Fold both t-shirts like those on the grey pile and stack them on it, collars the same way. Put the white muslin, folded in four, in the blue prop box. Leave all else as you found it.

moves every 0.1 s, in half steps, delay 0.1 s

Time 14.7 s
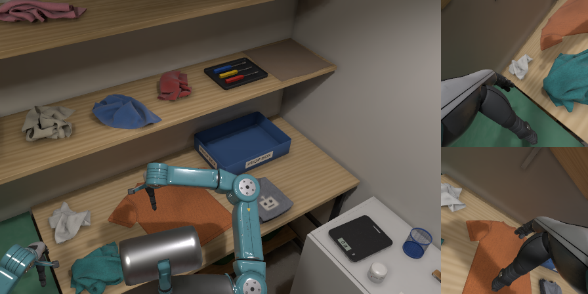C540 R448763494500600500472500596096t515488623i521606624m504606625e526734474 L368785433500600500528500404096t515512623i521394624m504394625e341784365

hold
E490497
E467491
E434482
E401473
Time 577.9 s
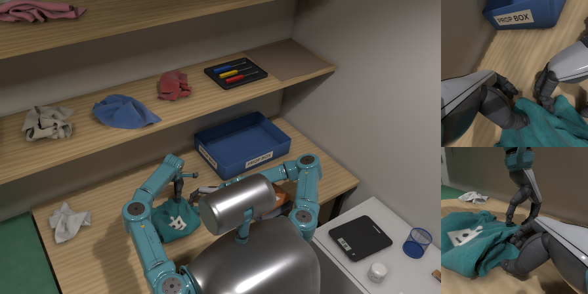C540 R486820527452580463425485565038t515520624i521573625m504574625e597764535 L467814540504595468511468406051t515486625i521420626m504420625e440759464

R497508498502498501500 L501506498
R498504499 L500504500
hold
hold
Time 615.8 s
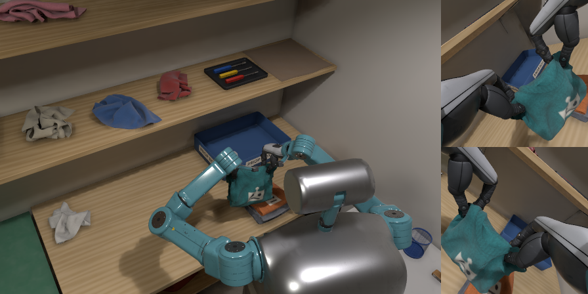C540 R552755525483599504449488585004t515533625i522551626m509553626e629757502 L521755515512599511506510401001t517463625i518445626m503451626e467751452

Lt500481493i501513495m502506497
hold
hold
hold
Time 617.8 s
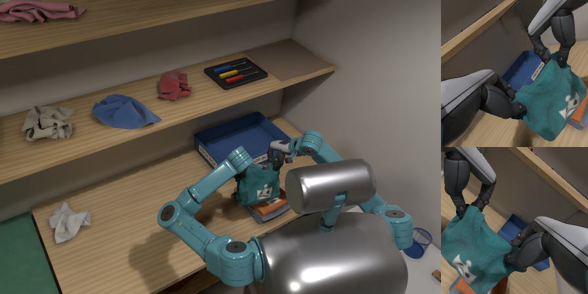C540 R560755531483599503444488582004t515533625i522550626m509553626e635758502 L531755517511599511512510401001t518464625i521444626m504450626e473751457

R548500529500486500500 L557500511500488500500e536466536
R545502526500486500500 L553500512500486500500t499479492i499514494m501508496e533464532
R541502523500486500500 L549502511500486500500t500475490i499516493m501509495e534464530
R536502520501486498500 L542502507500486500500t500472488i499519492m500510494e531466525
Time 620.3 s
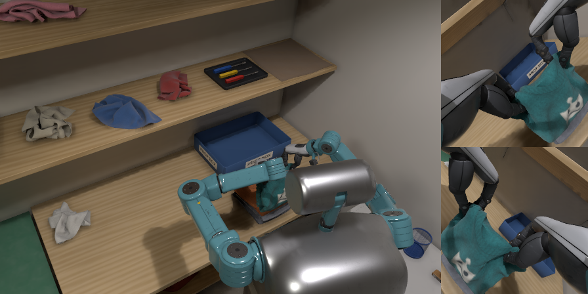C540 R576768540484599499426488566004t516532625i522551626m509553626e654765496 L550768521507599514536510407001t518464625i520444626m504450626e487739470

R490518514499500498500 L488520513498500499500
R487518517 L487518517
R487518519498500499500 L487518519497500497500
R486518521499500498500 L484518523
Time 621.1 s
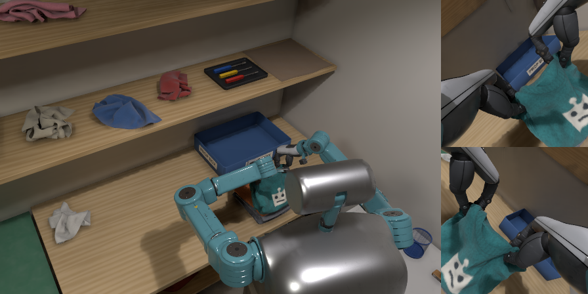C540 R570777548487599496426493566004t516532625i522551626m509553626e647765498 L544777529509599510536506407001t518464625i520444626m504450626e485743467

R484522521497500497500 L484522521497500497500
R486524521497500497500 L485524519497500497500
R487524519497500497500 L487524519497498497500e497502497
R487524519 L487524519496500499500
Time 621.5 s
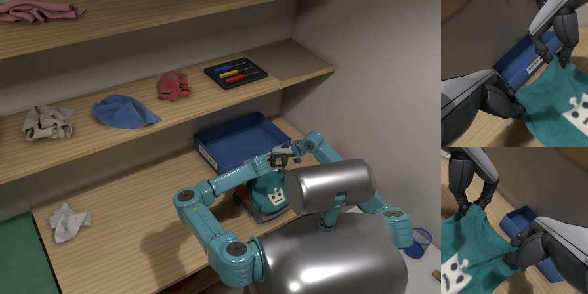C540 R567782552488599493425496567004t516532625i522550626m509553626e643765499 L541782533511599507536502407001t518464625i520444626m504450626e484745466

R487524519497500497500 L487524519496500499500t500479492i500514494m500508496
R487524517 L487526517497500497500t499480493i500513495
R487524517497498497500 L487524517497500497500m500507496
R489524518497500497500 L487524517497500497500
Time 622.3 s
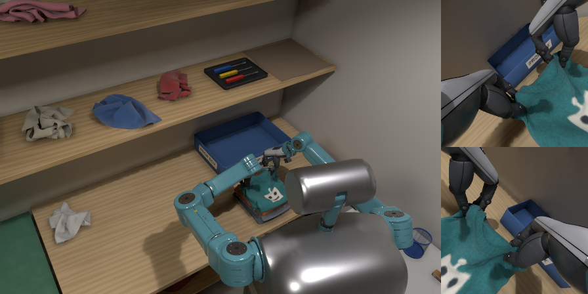C540 R562792559492599487425503566004t516532625i522550626m509553626e633762500 L536792540515599501536496407001t518464625i522445626m503450626e484748466

R493520511 L493522511496500499500
R494520509498500499500 L493522511
R494520509499500498500 L494520509499500498500
R494520509 L494518509
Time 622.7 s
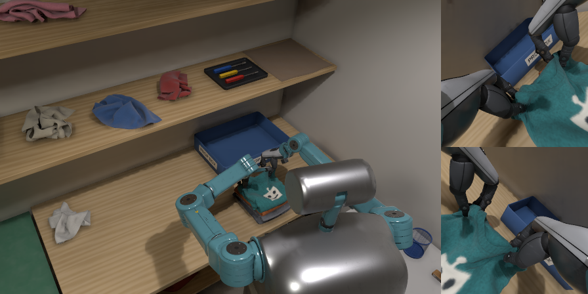C540 R561797562493599485425505566004t516532625i522550626m509553626e629761501 L534797543516599499536493407001t518464625i522445626m503450626e485750466

R496518507 L494516507
R499510504500500500500 L497510503
hold
hold
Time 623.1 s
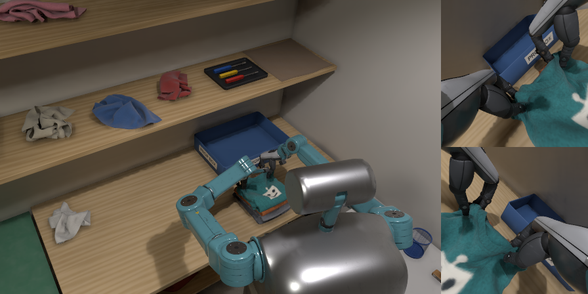C540 R560800563494599485425506566004t516532625i522550626m509553626e627761501 L533799544516599499536493407001t518464625i522445626m503450626e486751466

hold
R499504502 L500506500
R498508501 L498510499
R498510501 L498512501
R500512500 L498512501
R500512500 L500512500
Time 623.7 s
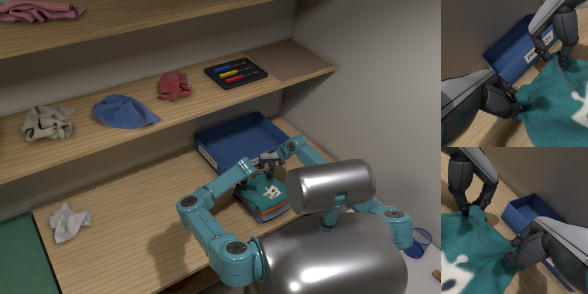C540 R559801563494599485426506566004t516532625i522550626m509553626e626761500 L533801544516599499536493407001t518464625i522445626m503450626e486752465

R499512502 L500512500
R499512502 L499512502
R500510500498500501500 L499510502
L500506500
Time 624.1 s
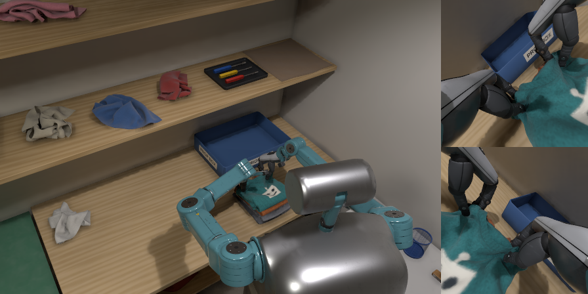C540 R559803563494599485425506566004t516532625i522550626m509553626e626761500 L533804544516599498536493407001t518464625i522445626m503450626e487753465

R500502500500500500500
R500502500
hold
Rt504538483i497477488m496487493 L499500502t499481493i498512495m501506497
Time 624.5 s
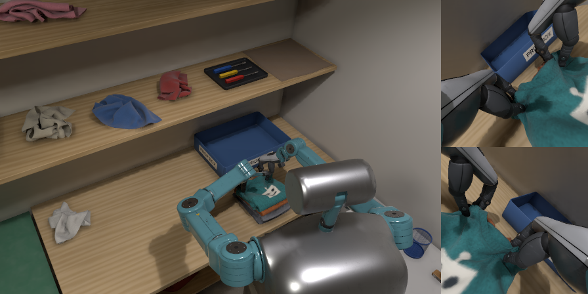C540 R559804563493598484426506567004t516532625i522550626m509553626e625762500 L533804544516599499536493407001t518464625i522445626m503450626e487754465

R499500504t502524491i499492496m496496496 L499500504t498492496i499503498m501497499
R497498505t500500498i500511500m498513499 L498498506t497507499i499489500m501488499
R495496505t500487499i499519500m500522500 L497498505t497516500i500483500m501477500
R495496505t500484500i499521499m500518500 L498496506t498518500i500482500m501480500
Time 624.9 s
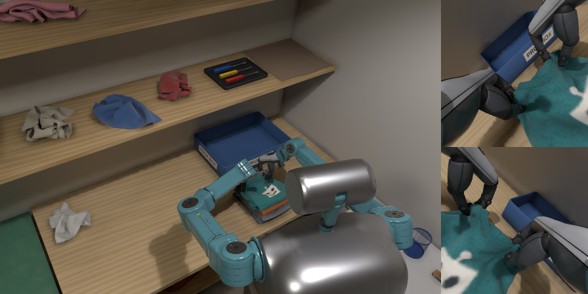C540 R559804564493598484426506567008t515534624i522556626m504558626e625761500 L533804545516599498536493407006t517465624i521441626m504445625e487753465

R493496504t500484500i499516498 L498496506i500489499m500487500
R493496504t500494500i500506499m500502499 L498496506t500504500i500497500m500496500
R495498505t500499500 L498498508
R497498505t500502500i500498501 L498498508t500499500i500501500
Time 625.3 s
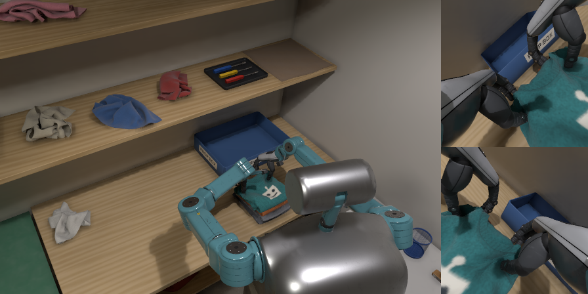C540 R558803564493598484425506566043t515517624i521576625m504575625e623759501 L532803546516599498536493407041t515482624i521425625m504426625e487753466

R497498503 L498498506
R495498503i500499500 L497496505
R493496504 L497496505
R495496505 L497498505
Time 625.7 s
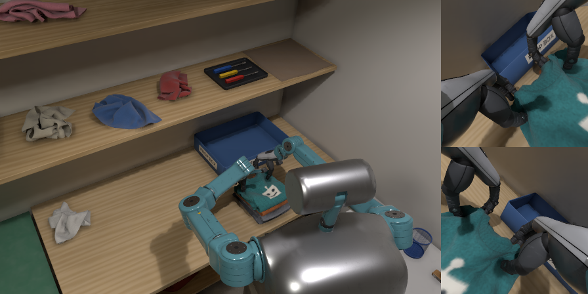C540 R557803565493598484426506567040t515519624i521574626m504574625e622758501 L532803547516599498536493407040t515481624i521426625m504426626e488753466

R497498505 L498498506
R497498503 L498498506e501490502
R497498503 L499498504
R498496501 L499498502
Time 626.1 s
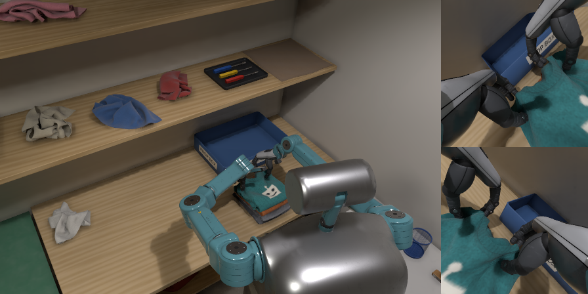C540 R556802566493598484426506566040t515519624i521574625m504574625e620756501 L531802548516599498536493407040t515481624i521426625m504426626e489751467

L500498500
R500498500
L500498500
hold
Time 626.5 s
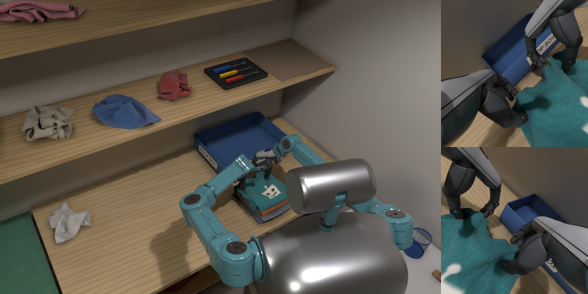C540 R555802566493598484426506566040t515519624i521574625m504574625e619756501 L531802549516599498536493407040t515481624i521426625m504426626e489751467

hold
R499488504 L497488503
R500476508 L495474505
R500466508 L491464504
R502464507 L490464499500502500500
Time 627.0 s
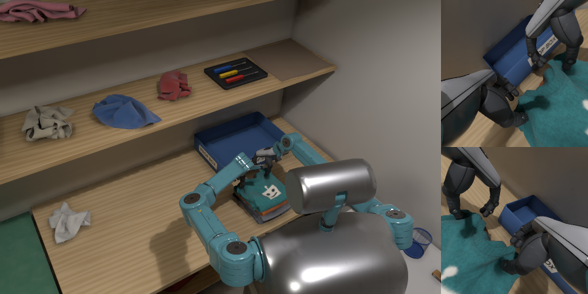C540 R555799567493598484426506567040t515519624i521574625m504574625e619754502 L531799549516599499536493407040t515481624i521426625m504426626e488750467

R507460504502500501500 L490462497
R510460501502500501500 L491460494
R515462498504500501500 L492460490
R521462497503500503500 L492462483
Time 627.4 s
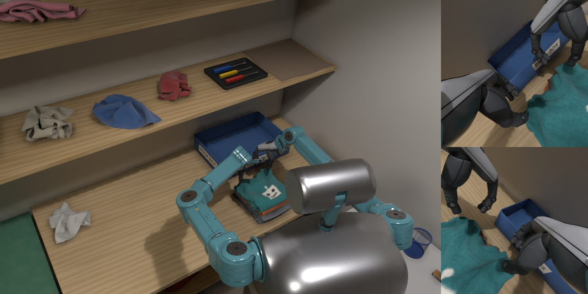C540 R557791568493599485426505567040t515519624i521574625m504574625e620752503 L529791549516599499535493407040t515481624i521426625m504426626e486746467

R524464494501500502500 L493464480
R527466493501500502500 L494466478
R527472491 L494472478
R523478492502500501500 L495478480
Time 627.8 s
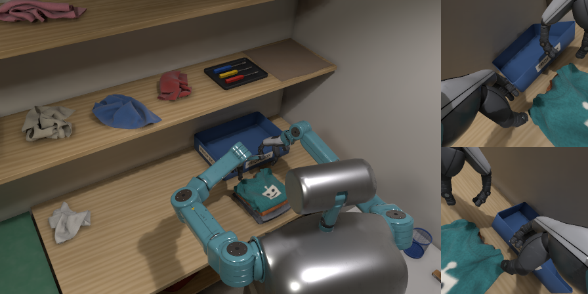C540 R562783567491599487426502567040t515519624i521574625m504574625e627753504 L527783545516599499535493407040t515481624i521426625m504426626e481743465

R514486495 L497486487
R505496497 Le494490498
hold
hold
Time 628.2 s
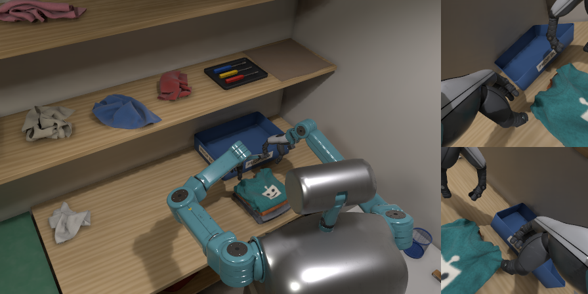C540 R565780566491599488426501567040t515519624i521574625m504574625e631754504 L527780541516599499535493407040t515481624i521426625m504426626e479742464

hold
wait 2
R499500502
hold
hold
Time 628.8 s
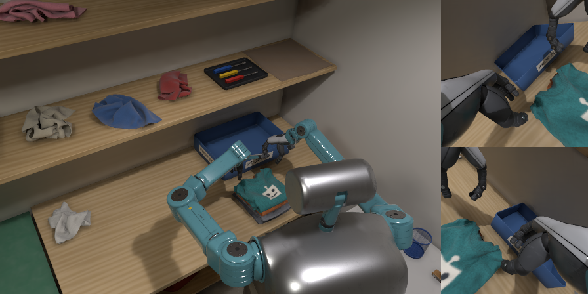C540 R565780566491599488426501567040t515519624i521574625m504574625e631754504 L527780542516599498535493407040t515481624i521426625m504426626e479741464

hold
R496506493502502499500t500505500i500495500m500495500
R493514486505504497500t500510500i500490500m500490500
R493520480507506496500t500507499i500496499m500498500
R491520479507506496500t500499500i500499500m500500501
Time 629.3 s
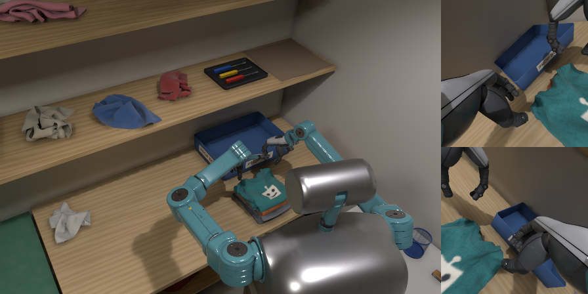C540 R564781565492599490427501568031t515523624i521569625m504569625e631756503 L527780542516599498535493407040t515481624i521426625m504426626e479741465

R491524479507506496500t500502500i500498500m500497500
R493528481507506496500t500502501e515522491
R496530484507506496500m500496500
R497532487507506498500t500505499i500497499m500498499
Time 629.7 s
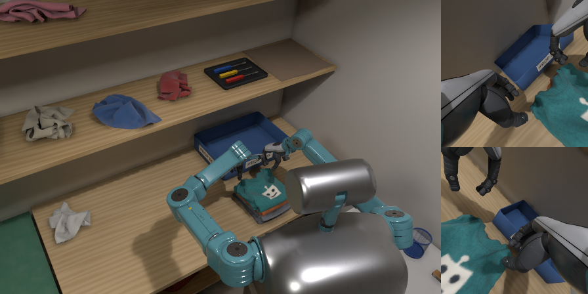C540 R562786561495600496430499571024t515527624i521566625m504566625e634761501 L527780542516599498535493407040t515481624i521426625m504426626e479741465

R497532487506504500500t501517495i500489497m500494498
R497534487504504499500t500503499i500499500m500499500
R498532491504504499500t500506499i500497500m500498500
R498530493504504499500t499492503i500506502m500503501
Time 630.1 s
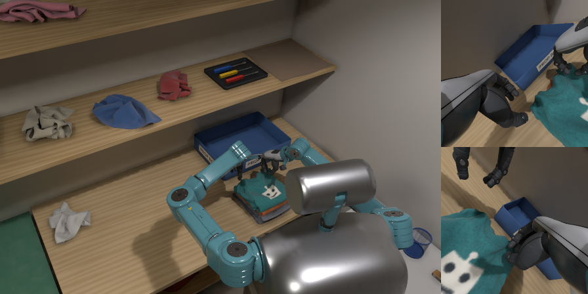C540 R562793558496600501432497574007t516538622i521559623m504561624e636766498 L527780542516599498535493407040t515481624i521426625m504426626e479742465

R500528494504502499500
R501524496502502499500
R501514498
Rt500499500
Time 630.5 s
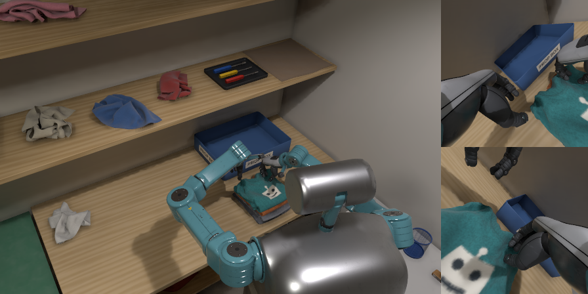C540 R562799557497600504434495575019t515530625i521564625m504564625e637770496 L527780542516599498535493407040t515481624i521426625m504426626e479742465

hold
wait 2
R500502500
R499508502
R499512502499500498500
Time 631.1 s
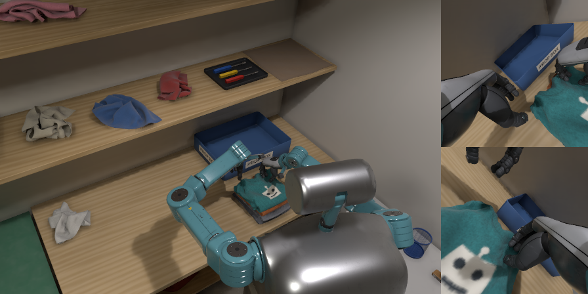C540 R562800557497600504434495575019t515530625i521564625m504564625e637770496 L527780542516599498535493407040t515481624i521426625m504426626e479742465

R499512502
R499512502497502497500
R500512500
R499512502499500498500
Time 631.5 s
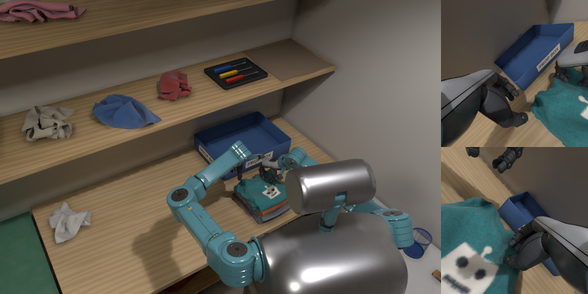C540 R562802557499600502434497575019t515530625i521564625m504564625e635770496 L527780542516599498535493407040t515481624i521426625m504426626e479742465

R499512502497500497500
R499512502
hold
hold
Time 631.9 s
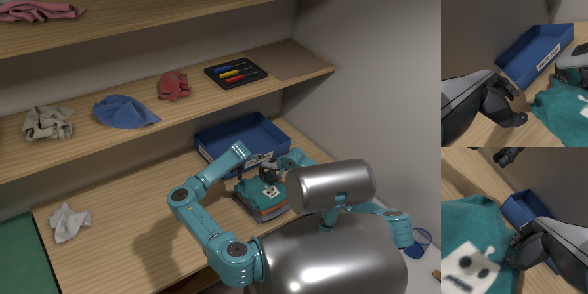C540 R562805557500600501435500576019t515530625i521564625m504564625e634770496 L527780542516599498535493407040t515481624i521426625m504426626e479742465

Rt500499500i501500500
hold
Rt500497499i500502500m500502500
R499502502t501491499i500509500m500508500
R497502503t501485499i500515500m500512500
R495502505t500485500i500515500
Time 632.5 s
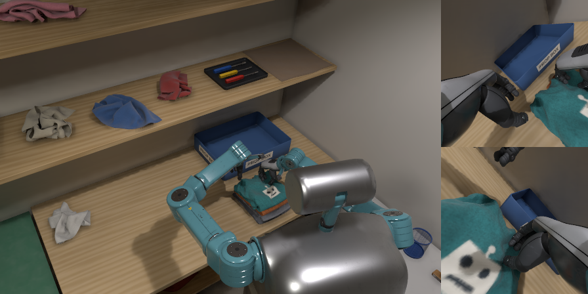C540 R562805557500600501435500576025t515527624i521566625m504567625e634770496 L527780542516599498535493407040t515481624i521426625m504426626e479742465

R495502505t500488500i500512500m500507501
R494502507t500492501i500509500m500505501
R494502507i500505500
R495502505t500504500i500500501m500501500
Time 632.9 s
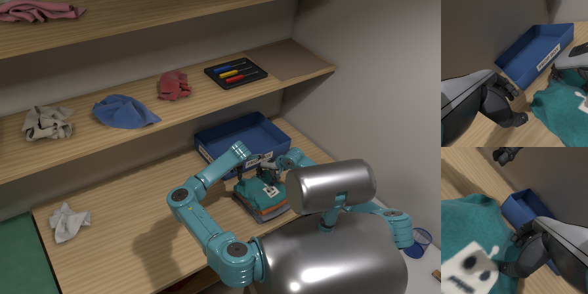C540 R561805558500600500435500576050t516513624i521580625m504576625e633769496 L527780542516599498535493407040t515481624i521426625m504426626e479742465

R495502505t500513499i500494500m500497500
R497502505t501521497i500488499m500494499
R497502503t501523496i500486498m500493499
Rt501513498i500491499
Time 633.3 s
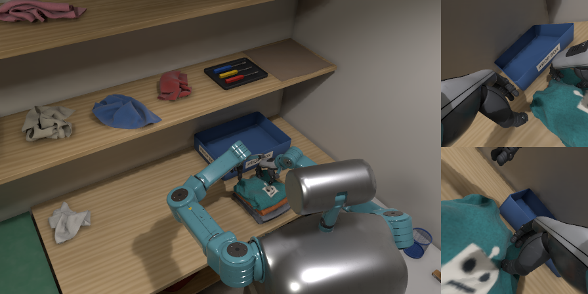C540 R560805559500600501435500576035t516523623i521575625m504572624e632769497 L527780542516599498535493407040t515481624i521426625m504426626e479742465

R500502500t500503500i500496500m500497500
Rt499497502i500500501m500498501
Rt499496502m500498501
Rt499496501
R500504500t500497501m500498500
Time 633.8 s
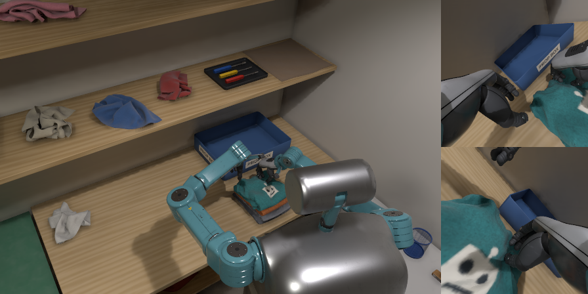C540 R560805560500600501435500576020t516532623i521568625m504567625e631769497 L527780542516599498535493407040t515481624i521426625m504426626e479742465

hold
Rt500498501
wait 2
Rt500499500
R500496500t500498500i500501500
R499484502
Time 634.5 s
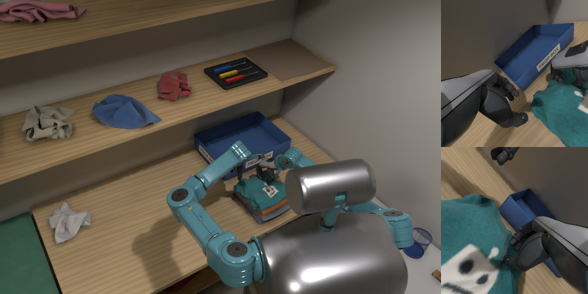C540 R560805560500600501435500576022t515530624i521567625m504565625e631769497 L527780542516599498535493407040t515481624i521426625m504426626e479742465

R499472504
R499466504
R498460501498500499500
R500456500498500501500t500493501i500504501m500507501
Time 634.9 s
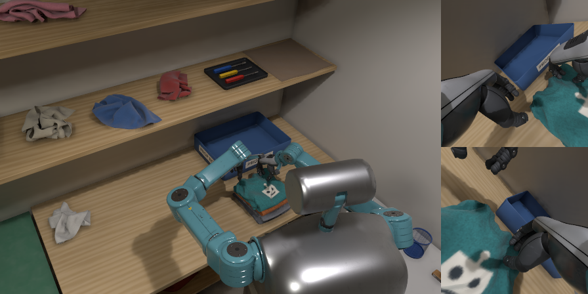C540 R559800560500600500435500576024t515528624i521568625m504565625e631767498 L527780542516599498535493407040t515481624i521426625m504426626e479742465

R501456498t500489501i500508501m500511501
R503456497499502502500t500491500i500507500
R502454494498504501500m500505500
R505456491497504503500
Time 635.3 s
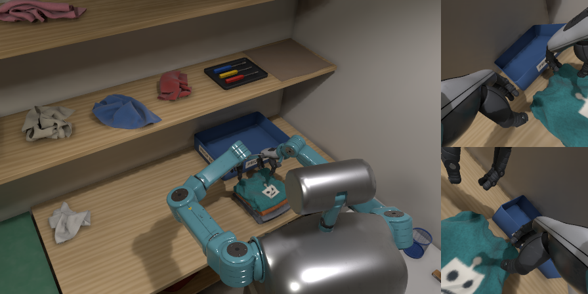C540 R560790559499600499435500576042t515519624i521575626m504575626e631763500 L527780542516599498535493407040t515481624i521426625m504426626e479742465

R506458487497502503500t500499500
R508462486497504503500
R506466485
R506470485499502502500
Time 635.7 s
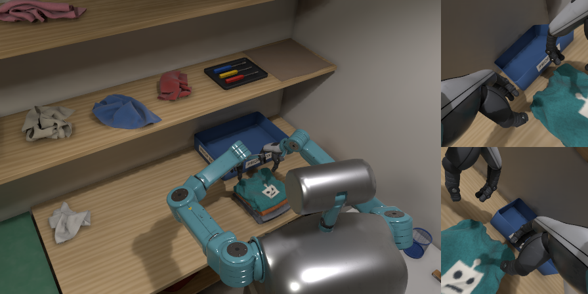C540 R561781557496600497437500578044t515517624i521576625m504576625e632761501 L527780542516599498535493407040t515481624i521426625m504426626e479742465

R505478489
R503488495
hold
hold
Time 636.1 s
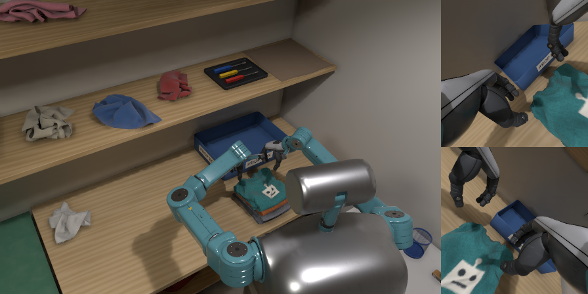C540 R562777555496600497438499578044t515517624i521576625m504576625e634760501 L527780542516599498535493407040t515481624i521426625m504426626e479742465

hold
B500502501
B501508503
B502517506
B502526510
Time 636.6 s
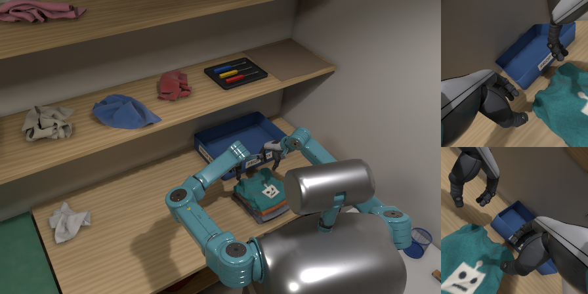C540 R559777554496600497437499578044t515517624i521576625m504576625e632760501 L524780541516599498536493407040t515481624i521426625m504426626e477742464

B502534514
B503542517
B504549520
B504555522
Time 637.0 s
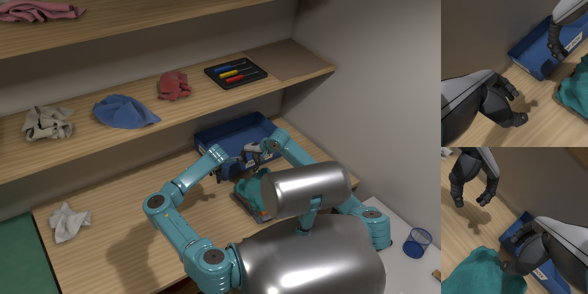C540 R536777550496600497434499575044t515517624i521576625m504576625e614760500 L502780535516599499540493409040t515481624i521426625m504426626e461742457

B504560524
B504564525
R498500499 B504566526
B505567527
